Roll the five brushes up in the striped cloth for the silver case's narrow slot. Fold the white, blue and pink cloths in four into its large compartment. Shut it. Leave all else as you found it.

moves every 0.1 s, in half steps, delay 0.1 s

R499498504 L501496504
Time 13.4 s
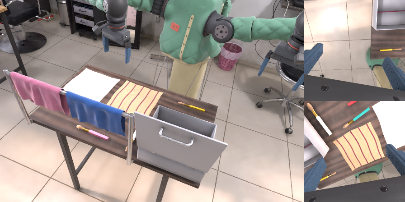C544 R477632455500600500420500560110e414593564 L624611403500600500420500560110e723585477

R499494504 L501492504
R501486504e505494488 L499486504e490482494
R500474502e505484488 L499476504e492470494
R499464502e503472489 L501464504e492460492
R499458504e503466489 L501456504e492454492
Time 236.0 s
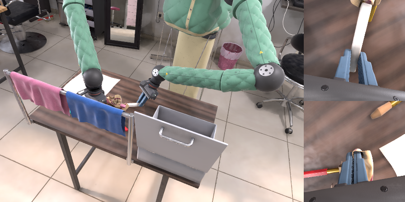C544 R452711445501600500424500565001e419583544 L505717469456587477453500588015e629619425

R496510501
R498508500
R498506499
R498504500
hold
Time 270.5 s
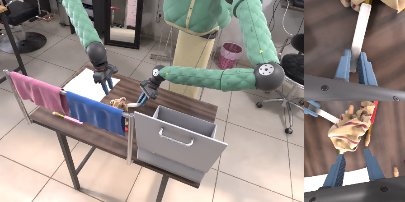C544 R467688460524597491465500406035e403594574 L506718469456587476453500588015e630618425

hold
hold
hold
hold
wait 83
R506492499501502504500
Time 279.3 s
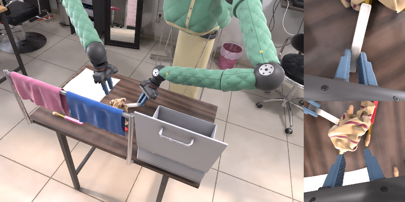C544 R467688460524597491465500406035e403594574 L506718469456587476453500588015e630618425

R513488493503506505500
R522482488504510509500
R527482485507512513500
R530480482508514515500
R532482479510514516500
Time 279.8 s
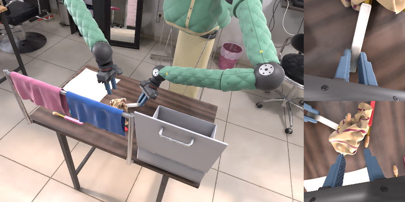C544 R472685457516598494458501409035e405591568 L506718469456587476453500588015e630618425

R530484482510516516500
R530488482510516516500e538482432
R528490487509518518500
R526490487509516518500
R525494492511516518500
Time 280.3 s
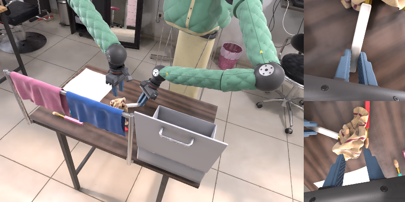C544 R479682452500600501444501417035e413584553 L506718469456587476453500588015e630618425

R523496492510518516500
R521498493510518516500
R520502497512516515500
R520512499514516515500
R518522499514518513500
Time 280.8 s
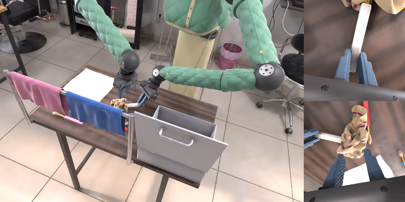C544 R485683449487598513432500427035e423582539 L506718469456587476453500588015e629618425

R516534500514518513500
R511538501511516512500e544526456
R505540505509512510500
R500536506506508507500
R497536511505504503500
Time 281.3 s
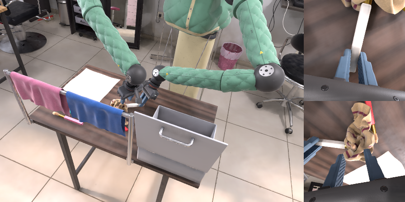C544 R488693449479595525422500437035e433586529 L506718469456587476453500588015e629619425

R491532513
R491526513
R495520512498500500500
R498510507
R499502504
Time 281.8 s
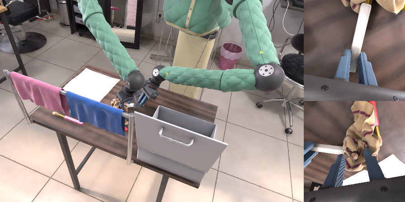C544 R487701451479594527422500438035e433591529 L506718469456587476453500588015e629619425

hold
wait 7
R500496502500500500493
hold
hold
R499498502500500500493
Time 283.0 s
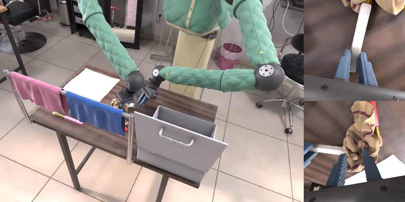C544 R487701451479594527422500438028e433592529 L506718469456587476453500588015e629619425

hold
R501498504500500500493
R501496504
R501496504500500500494
R499496502
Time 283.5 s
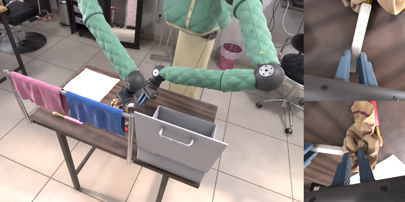C544 R487701451479594527422500438015e433592529 L506718469456587476453500588015e629619425

R499498502500500500496
hold
R500496502500500500496
R500496502
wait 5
R505492497
R510486489
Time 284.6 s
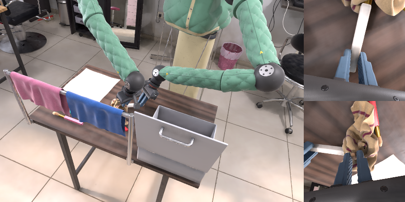C544 R487701451479594527422500438010e433592529 L506718469456587476453500588015e629619425

R513482486
R512484489e520500482
R509488494
hold
R500498502
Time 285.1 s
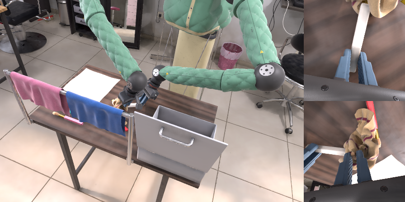C544 R489698448479594527422500438009e436590527 L506717469456586476452500588015e629618425

hold
R500496502498500500497
R500496502498500500497
R500496502500500500497
R502494501500500500497
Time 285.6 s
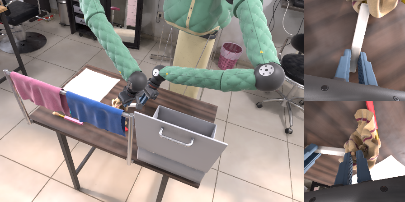C544 R489698448478594527422500438009e436590527 L506718469456586476452500588015e629618425

R507490496500500500497
R510486491500500498497
R510486489
hold
hold
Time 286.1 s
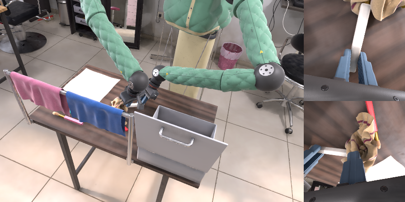C544 R491696446479594527422500438000e437590526 L506718469456587477453500588015e629618425

R499496504
hold
hold
R500498502
hold
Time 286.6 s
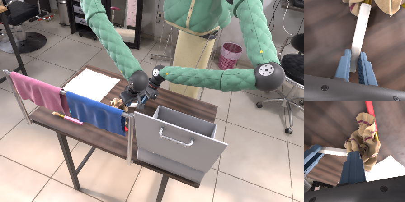C544 R491696446479594527422500438000e437590526 L506718469456587476453500588015e629618425

R500498502500500500536
R497486505498500499500
R492470508493500496500
R485454514490500492500
R481446521485500489500
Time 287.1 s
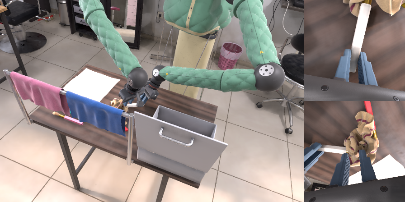C544 R490693446481595524422500438030e435588528 L506718469456587477453500588015e629618425

R474450529482500486500
R468468537481500484500
R462486545481500484500
R458498554481500484500
R454504561480502485500e434516597
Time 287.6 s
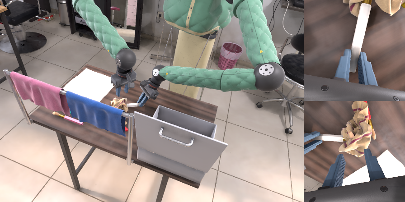C544 R482684455493599508422500438036e419585545 L506718469456587476453500588015e629618425

R453504566480502485500e441518600
R453504566480500485500e444520605
R458504560481500484500
R461518556481500484500
R464524546482500486500
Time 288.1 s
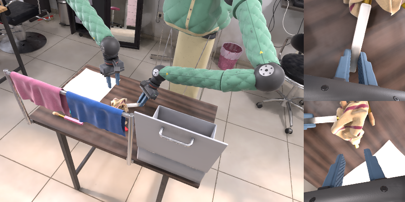C544 R470687471508599490421500438036e402588573 L506718469456587476453500588015e630619425

R471538540484500487500
R474550536487500489500
R481554530487500489500e492542550
R486548524487500491500e497536536
R490540517490500494500e500530523
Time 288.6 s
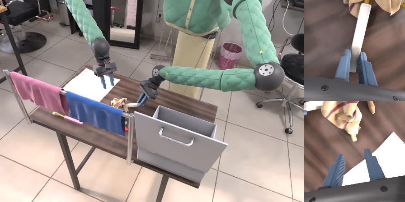C544 R463699480518596477421500438036e396597594 L506718469456587476453500588015e630619425

R495530514495500495500
R498514507
R499504504498500499500
hold
R502498501
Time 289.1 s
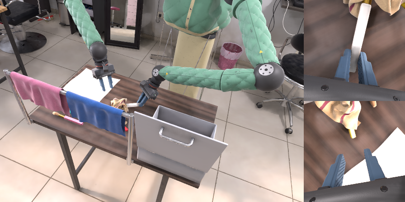C544 R461704482522594473422500438036e395602600 L506718469456587476453500588015e630619425

hold
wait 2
R502498500
R504498499
hold
hold
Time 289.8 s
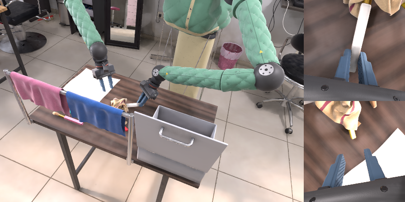C544 R461705482522594473422500438036e396602599 L506718469456587476453500588015e630619425

R502498500500500500494
R505502495
R510508489498498499500
R516516483495498497500
R520522480493496496500
R520524480493496496500
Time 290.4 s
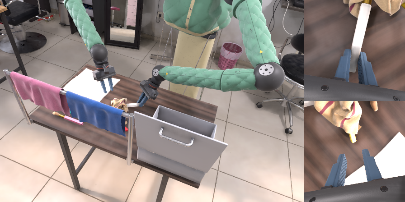C544 R463707479523593472422500437030e396604597 L506718469456587476453500588015e630619425

R516526481495498495500
R516526483495498495500
R517528485e512524474
R512528489e513520470
R510526489
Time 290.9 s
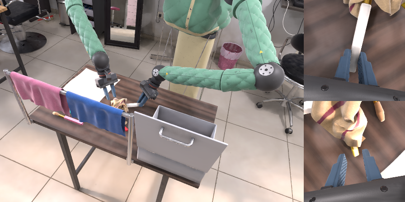C544 R467715474527591468424500435030e399610593 L506718469456587476453500588015e630619425

R509520494
R508514498
R504506501
hold
hold
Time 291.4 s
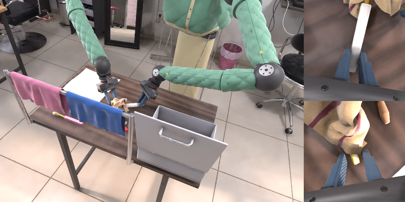C544 R469720472527591468424500435030e400614590 L506718469456587476453500588015e630619425

hold
hold
hold
hold
hold
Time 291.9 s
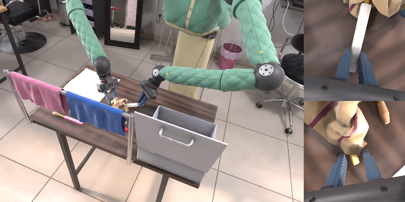C544 R469720472527591468424500435030e400614590 L506718469456587476453500588015e630619425

hold
hold
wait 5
R500498502500500500470
hold
hold
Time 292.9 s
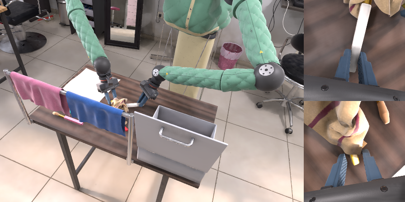C544 R469720472527591468424500435030e400614590 L506718469456587476453500588015e630619425

hold
hold
hold
hold
hold
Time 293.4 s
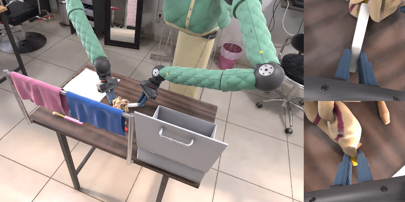C544 R469720472527591468425500434011e400613590 L506718469456587476453500588015e630619425

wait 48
R498494500502498500500
R492492500502494501500
R487488499505492503500
R485488500505490503500
R483486498505486505500
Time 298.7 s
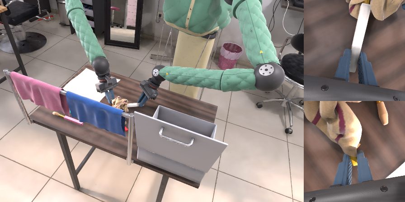C544 R467719472527591470427499431011e400612589 L506718469456587477453500588015e630619425

R481486497508484506500
R480482495508482506500
R480482493510480506500e508484465
R481482490508480508500e510482458
R484482487509478510500
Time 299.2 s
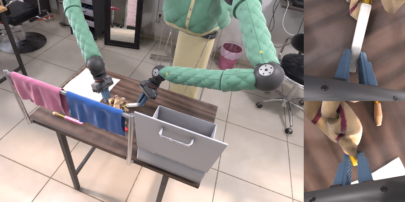C544 R462716471527594481442500419011e401607585 L506718469456587477453500588015e630619425

R484484487507478511500
R486484487504478509500
R486486485504478509500
R485484483504478509500
R485482483504480509500
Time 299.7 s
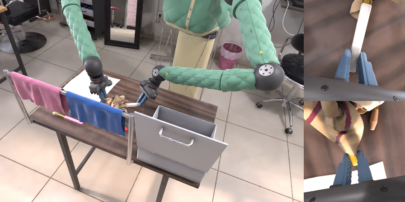C544 R458712466521597491463499407011e403602576 L505717469455586477454500589015e630619425

R485484483505480511500
R487484483505478511500e517490461
R487482481502478510500e517488461
R487482481502478510500e516488465
R490484484501478512500
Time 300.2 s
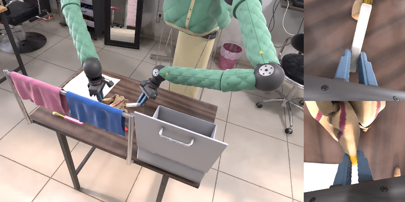C544 R455709461513599498485500401011e406598568 L506718469456586476453500588015e630619425

R489484482501478512500
R493480479499478511500
R495480479499478511500
R495482481499480511500
R497482482498482509500
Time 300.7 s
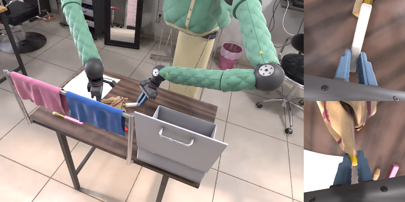C544 R454705455504600500509499400011e409594561 L505717469455586477454500589015e630619425

R497482482498484509500e518492466
R498482484500486508500
R498482486500488506500
R497486488500492506500
R496488491499494504500
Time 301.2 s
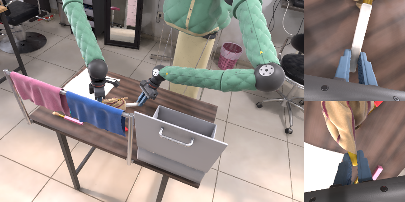C544 R455703450496600499527500404011e412590556 L505717469454586476454500589015e630619425

R496488493499496504500
R495488495499498502500
R495490497499500502500
hold
hold
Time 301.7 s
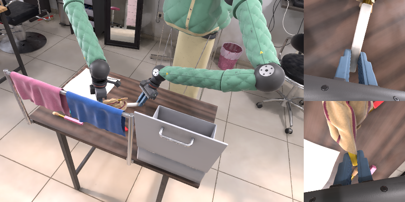C544 R455702449493600498534501406011e413589554 L505717469454586476453500589015e630619425

hold
hold
hold
hold
R485490498
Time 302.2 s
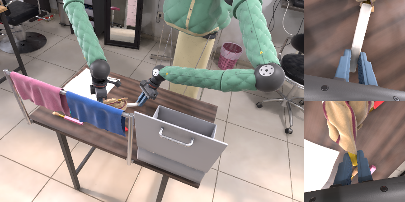C544 R456702448493600498534501406011e413589553 L505717469454586476453500588015e630619425

R476486494
R471484491
R471484491
R476488496
hold
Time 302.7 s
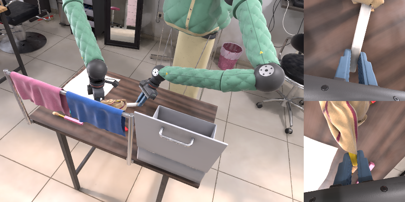C544 R453701447494600498534501406011e413589554 L504716468454585476453500588015e630619425

R484488502
hold
hold
hold
hold
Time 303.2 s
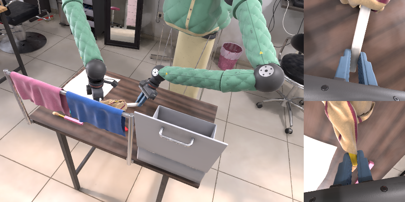C544 R452700446494600498534500406011e413589554 L504716468454585475453500588015e630619425

hold
hold
hold
hold
hold
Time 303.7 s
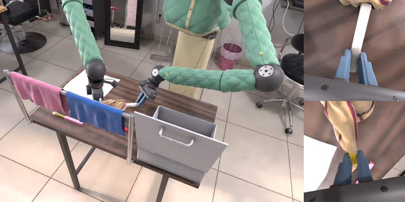C544 R452700446494600498534500406011e413589554 L504716468454585475453500588015e630619425

hold
hold
hold
hold
hold
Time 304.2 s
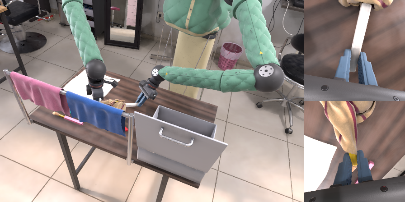C544 R452700446494600498534500406011e413589554 L504716468454585475453500588015e630619425

hold
hold
hold
hold
hold
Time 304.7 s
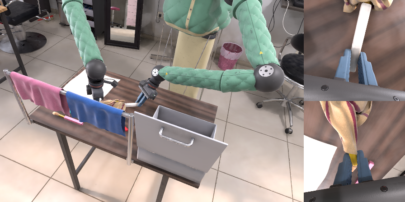C544 R452700446494600498534500406011e413589554 L504716468454585475453500588015e630619425

hold
hold
hold
hold
hold
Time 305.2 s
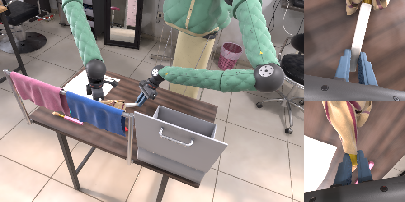C544 R452700446494600498534500406011e413589554 L504716468453585475453500588015e630619425

hold
hold
hold
hold
hold
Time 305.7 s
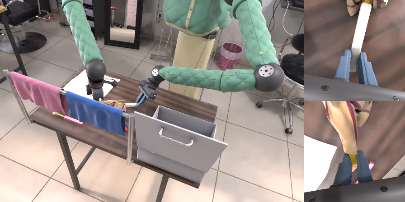C544 R452700446494600498534500406011e413589554 L504716468454585475453500588015e630619425

hold
hold
hold
hold
hold
